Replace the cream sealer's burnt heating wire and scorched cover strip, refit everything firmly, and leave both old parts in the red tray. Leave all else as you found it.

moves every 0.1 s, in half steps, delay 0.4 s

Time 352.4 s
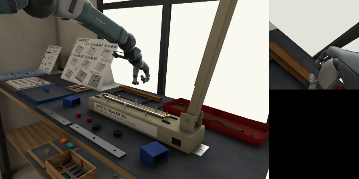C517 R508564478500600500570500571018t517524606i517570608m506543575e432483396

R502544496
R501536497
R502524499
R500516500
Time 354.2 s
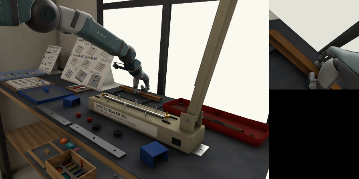C517 R509576478500600500571500571011t518528606i518565608m506543575e433492396

Rt500504498i501495497
Rm500500497
Rt501505499i501494498m500500497
Rt500505498m500500497
Rm500500497
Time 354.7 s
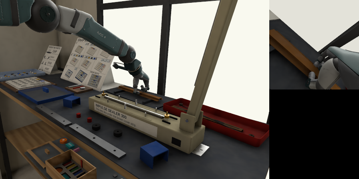C517 R509576478500600500571500571008t518529606i518562608m506543573e433492396

Rm500500497
R500498500
R500492500i501493497m500500497
R500486500
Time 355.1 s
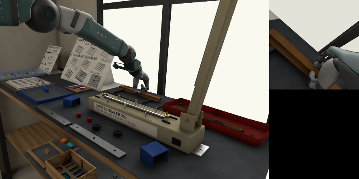C517 R509576478500600500571500571007t518530606i518562608m506543569e433492396

R500480500m500500497
R500478500
R500474500
R499472498m500501499
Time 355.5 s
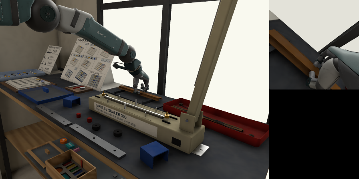C517 R509576478500600500571500571007t518531606i518562608m506543566e433492396

R499480498
hold
hold
hold
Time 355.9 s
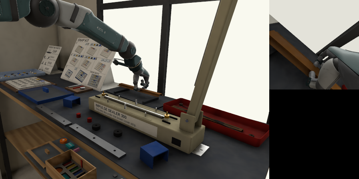C517 R509571478500600500571500571007t518531606i518562608m506543563e433488396

R500490500
R500480500
R500476500
R500476500
